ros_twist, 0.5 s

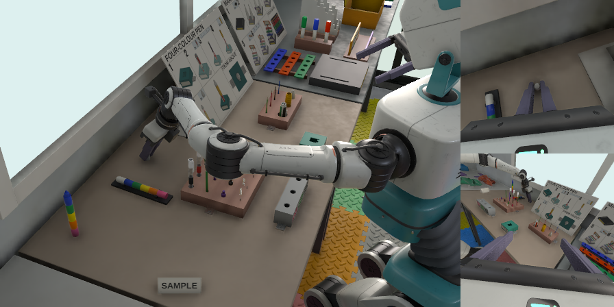R 440 -246 184, 39 83 -40, 92 -39 10, 128. L 641 463 21, 44 16 -88, 35 -94 0, 17. Base. Camera -415 1012 930, 61 -50 -61, -61 -79 4

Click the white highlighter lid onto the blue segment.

right_twist: {linear: {x: 0.000, y: 0.000, z: 0.000}, angular: {x: 0.00, y: 0.00, z: 0.00}}
right_gripper: {position: 0.128}
left_twist: {linear: {x: -0.019, y: 0.039, z: 0.118}, angular: {x: 0.00, y: 0.00, z: 0.19}}
left_gripper: {position: 0.000}
cmd_vel: {linear: {x: 0.000, y: 0.000}, angular: {z: 0.000}}
